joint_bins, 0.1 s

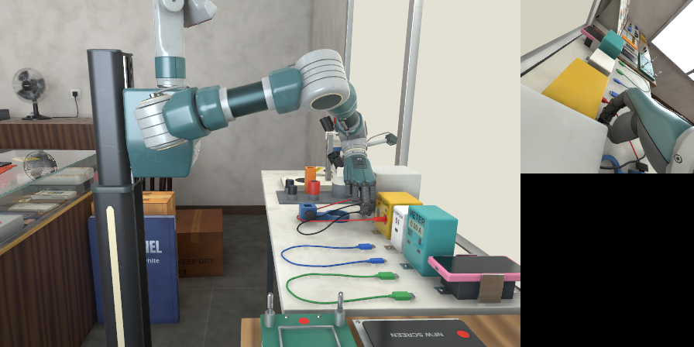R joints 107 11 -121 84 -84 100 -18, 549 -65 54, 4 0 -100, -9 -100 0, 5, tips 14 35 124, 23 55 125, 8 56 125, -10 43 56, -22 42 51. Torso joints 586. Base. Camera 233 -970 358, 5 97 -22, 100 -5 1

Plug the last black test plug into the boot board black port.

127 127 128 126 128 128 126 0 128 128 128 128 128 128 128 128 128 128 128 128 128 128 128 128 128 128 128
